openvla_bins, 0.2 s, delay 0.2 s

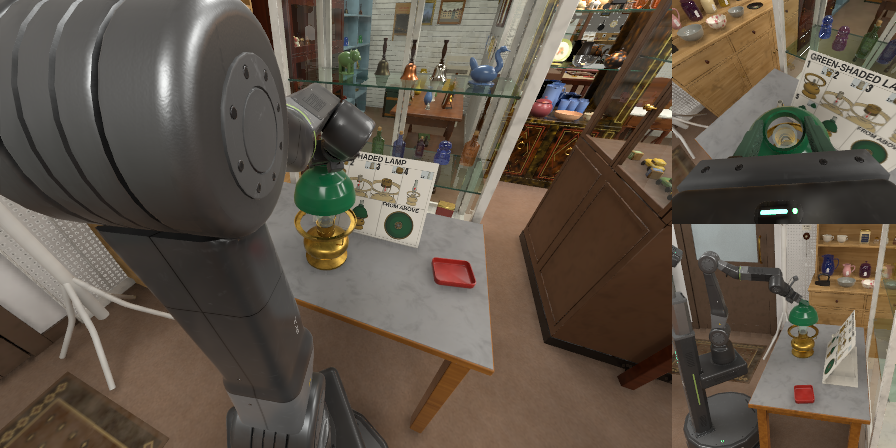R -32 -165 678, -25 1 97, 95 -20 25, 57. Camera 643, 0 -78 -62

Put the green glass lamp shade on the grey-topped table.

130 109 113 127 129 129 107
